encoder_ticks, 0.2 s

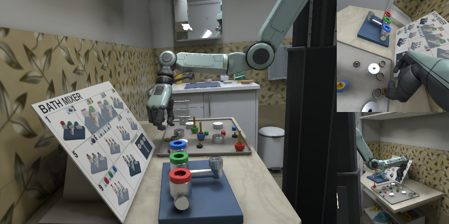R joints 59 24 73 28 -87 -70, 449 -424 73, -12 -3 -99, 97 22 -12, 17, tips 22 31 129, 23 81 131, 8 52 89, -13 49 79. Torso joints 753. Base. Camera 1104 140 337, -75 -62 -23, -63 78 -7
2716,2320,2879,2371,1057,1246,17,22,31,129,23,81,131,8,52,89,-13,49,79,753,0,0,2048

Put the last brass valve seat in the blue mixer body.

2741,2366,2780,2373,1039,1108,17,22,30,129,23,81,131,8,53,90,-13,48,79,753,0,0,2048
